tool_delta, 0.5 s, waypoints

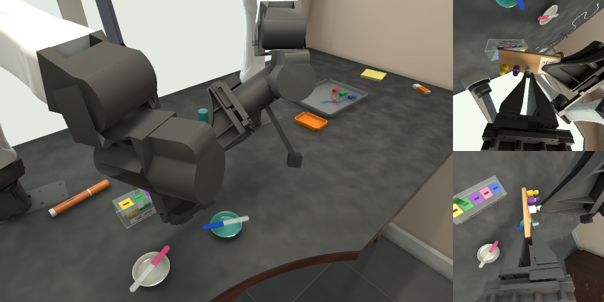R -59 306 346, 34 81 48, 83 -50 26, 8. L -26 309 388, -82 51 -26, -17 -66 -74, 9. Camera 447, 0 61 79, 100 0 0

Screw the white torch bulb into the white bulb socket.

R500500500500500500492 L500500500500500501512
